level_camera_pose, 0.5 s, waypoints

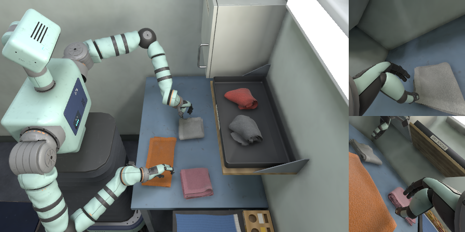R -60 996 475, 44 89 13, 84 -46 27, 34, tips 13 16 105, 18 62 105, 3 63 105. L 38 960 796, -1 100 -7, -74 -6 -67, 40, tips 12 -13 105, 18 -65 105, 4 -66 105. Base. Camera 1072, -2 77 63, 100 2 0
R485749369544589513584454527034t500500500i500500500m500500500 L509740449499600493426494433040t500500500i500500500m500500500 B500500500

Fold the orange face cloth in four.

R481746393516597518563476574036 L507713461541582461431500427048t500504500i500495500m500496500
